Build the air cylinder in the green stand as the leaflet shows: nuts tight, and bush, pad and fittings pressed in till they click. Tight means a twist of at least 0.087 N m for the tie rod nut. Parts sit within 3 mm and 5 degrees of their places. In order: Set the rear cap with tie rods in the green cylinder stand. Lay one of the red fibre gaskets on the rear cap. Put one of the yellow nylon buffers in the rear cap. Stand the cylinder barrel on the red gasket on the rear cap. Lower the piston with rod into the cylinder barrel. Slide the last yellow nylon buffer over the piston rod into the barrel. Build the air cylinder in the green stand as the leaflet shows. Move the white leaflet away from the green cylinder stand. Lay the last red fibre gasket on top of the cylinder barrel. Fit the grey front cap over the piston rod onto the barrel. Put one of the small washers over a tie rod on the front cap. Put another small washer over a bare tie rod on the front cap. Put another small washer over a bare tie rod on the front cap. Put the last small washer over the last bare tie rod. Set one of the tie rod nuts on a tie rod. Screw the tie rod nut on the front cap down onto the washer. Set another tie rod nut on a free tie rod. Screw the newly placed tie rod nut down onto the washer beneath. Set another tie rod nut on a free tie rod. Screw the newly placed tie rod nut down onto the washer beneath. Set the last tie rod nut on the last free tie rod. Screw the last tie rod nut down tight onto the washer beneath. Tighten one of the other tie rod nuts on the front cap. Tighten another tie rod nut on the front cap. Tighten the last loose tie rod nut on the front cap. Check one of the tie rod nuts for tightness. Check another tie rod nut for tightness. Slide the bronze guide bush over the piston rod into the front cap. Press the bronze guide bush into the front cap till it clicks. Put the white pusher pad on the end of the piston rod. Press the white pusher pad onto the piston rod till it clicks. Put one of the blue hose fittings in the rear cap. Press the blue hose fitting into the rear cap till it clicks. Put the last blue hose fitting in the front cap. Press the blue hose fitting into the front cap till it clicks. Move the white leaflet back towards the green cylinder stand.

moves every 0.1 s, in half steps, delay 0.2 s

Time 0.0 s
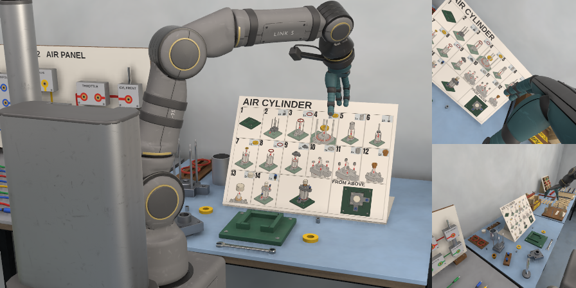C516 R561575582500600500540500592081t513490603i518589604m503590605e480537530

hold
R502494501
R502482501e500482500
R500464500e500464500
R500446500e500448500
R500436500e500446500
R502438501e502448501
R502444501e502448501
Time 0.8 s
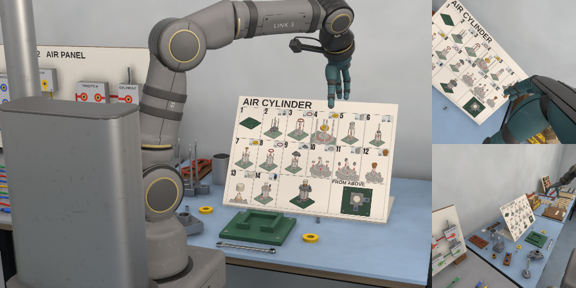C516 R561570582500600500540500592081t513490603i518589604m503590605e480532530

R502448501e500448500
R499448502e500448500
R499450502e500448500
R500460500e498448499
Re498462499
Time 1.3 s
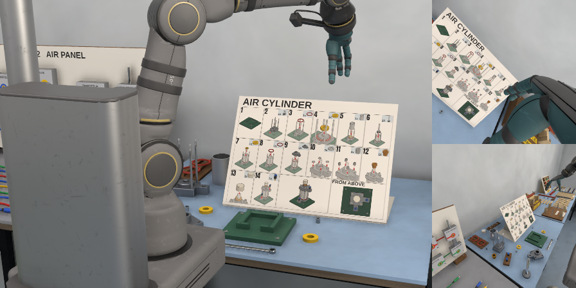C516 R561557582500600500540500592081t513490603i518589604m503590605e480521530

R502492501
hold
hold
hold
hold
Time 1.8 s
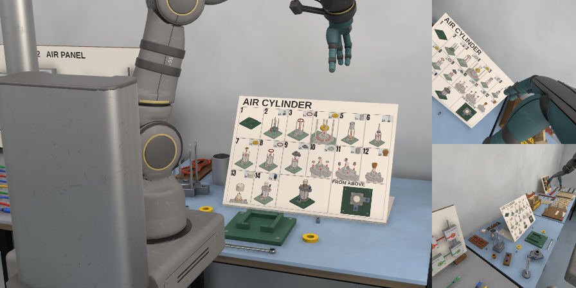C516 R561552582500600500540500592081t513490603i518589604m503590605e480513530

B501503501
B504512502
B508526505
B512541507
B515552510
B517560511
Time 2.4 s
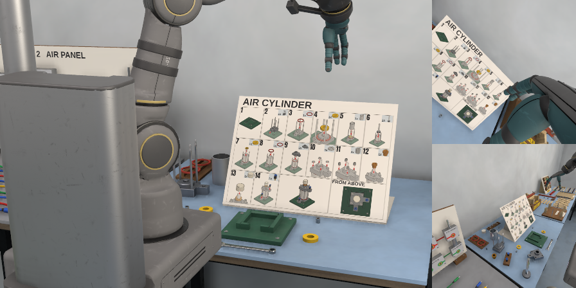C516 R558552585500600500540500592081t513490603i518589604m503590605e477514533

B518562512
B517561511
B515554510
B513544508
B509530506
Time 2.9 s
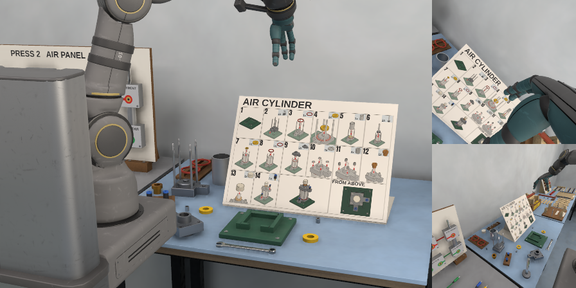C516 R534552606500600500536500593081t513490603i518589604m503590605e453514552

B505515503
hold
hold
hold
hold
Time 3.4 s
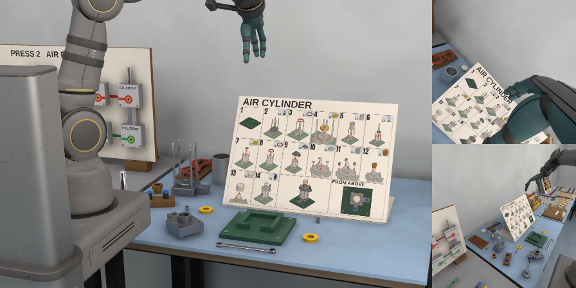C516 R518552619500600500534500594081t513490603i518589604m503590605e441514561

hold
hold
R490496513t500501501i500499501m500498500
R474496530500498500500t500505501i500495501m500495500
R450512557500496500500t500504501
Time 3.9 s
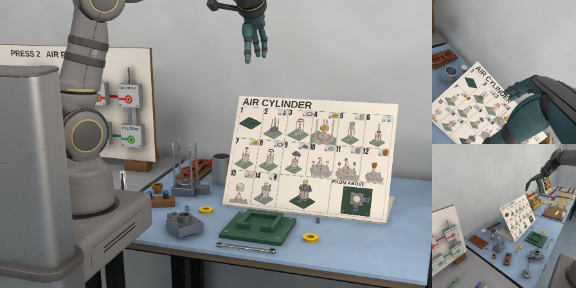C516 R519552618500600500534500594081t513490603i518589604m503590605e441514561

R432534573503494499500t500504501m500499500
R420554585503494499500t500512502i500497501m500498501
R418564589503494499500t500502500i500504499m500498500
R418570589503494499500t500505501i500503499
R422576586503494499500t500516501i500493501m500493500
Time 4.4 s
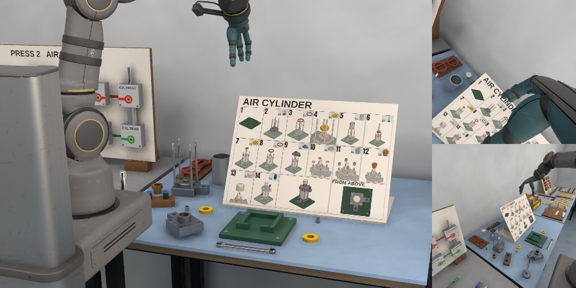C516 R508556629501600501532499595074t513496605i518580607m503586605e437513560

R423582582503494499500t500497499i500500499m500499500
R426586581502496501500m500501500
R427590578502496501500
R431594575502496501500t500494499
R435600570503494499500
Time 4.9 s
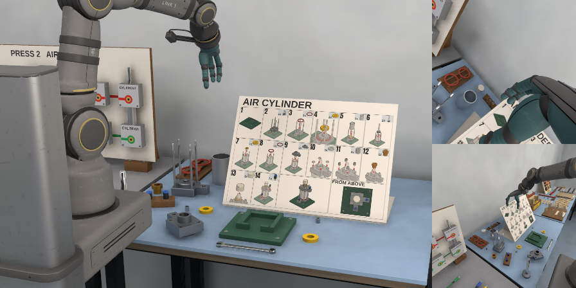C516 R491573648501600502528497596067t513501605i518580606m503582606e435513563

R442606564
R448614556503496499500
R459614545502496501500
R471602531
R486578518
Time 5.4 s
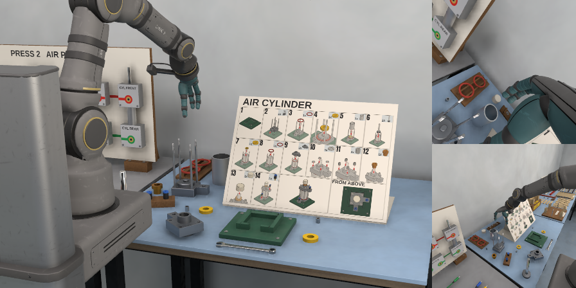C516 R477595663501600503525496597075t513495604i518583605m503583605e439516573

R495546507
R497520501
hold
R500500500
hold
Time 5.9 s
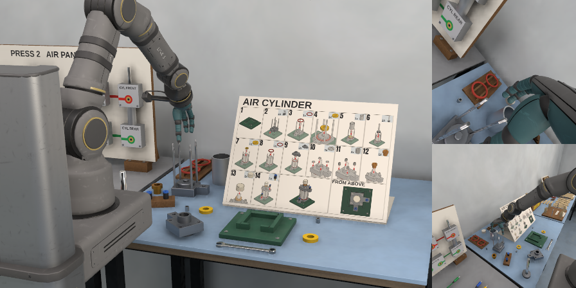C516 R473611667501600504524496597075t513495604i518583605m503583605e444520580

R502504501
R502530501
R502562501
R503592499
R502602501
R502606501
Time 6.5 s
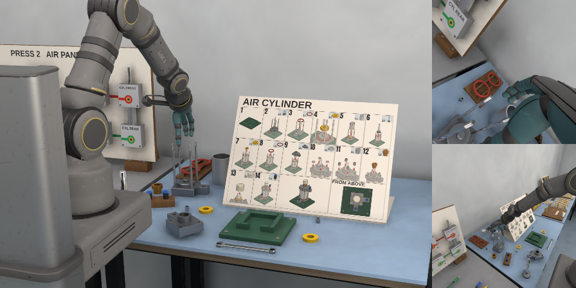C516 R473613667501600504524496597075t513495604i518583605m503583605e446521581

R500606500
R500602500
R500592500
R500572500
R503550499
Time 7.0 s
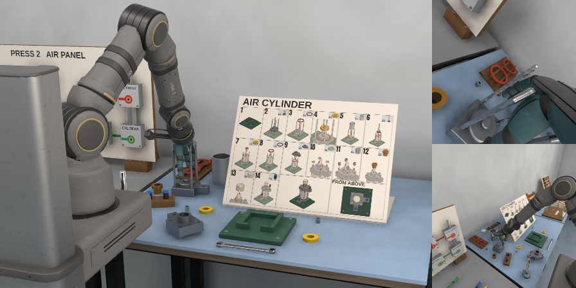C516 R473638667501600504524496597075t513495604i518583605m503583605e460533588

R500526500
R498518499500500500500
R499514502
hold
hold
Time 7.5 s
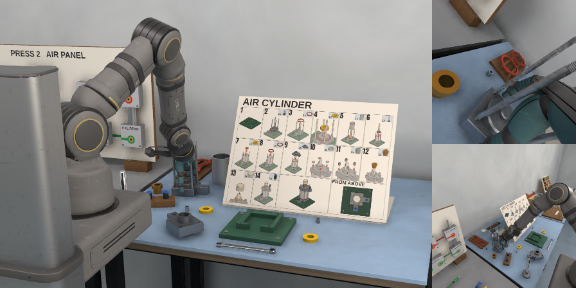C516 R473647667502600504524495597075t513495604i518583605m503583605e465540591

hold
hold
hold
R503498499
hold
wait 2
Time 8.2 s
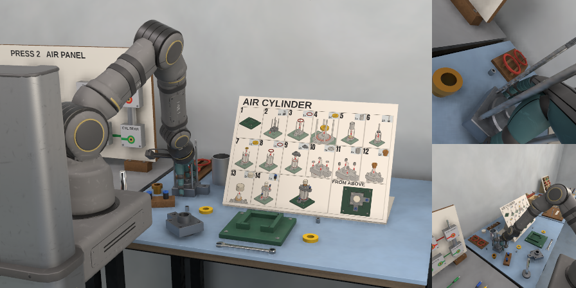C516 R473648667501600504524495597075t513495604i518583605m503583605e466541591

Rt500504500i500497500m500498500
Rt500506500i500495500m500495500
Ri500495500
Rt500505500i500495500m500495500
Rt500501500i500495500m500495500
Ri500495500m500495500
Ri501500500m500495500
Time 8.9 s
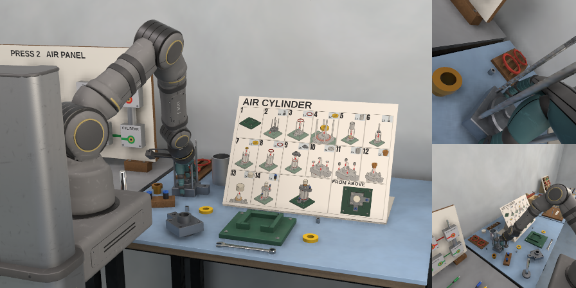C516 R473648667501600504524495597064t513500604i518577605m504578605e466540591

Rt500512501i500494501m500498500
Rt501523499i500487500m500495499
Rt502532497i499481499m500492499
Rm500491499
Ri499480499m500490499
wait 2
R500484500
R500466500
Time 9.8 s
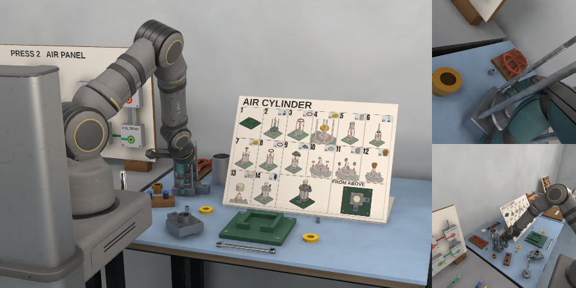C516 R473648667501600504524496597060t513503605i518575606m503576605e466540591

R500436500
R500412500
R500384500
R505368493500504500500
R521378472500520500500
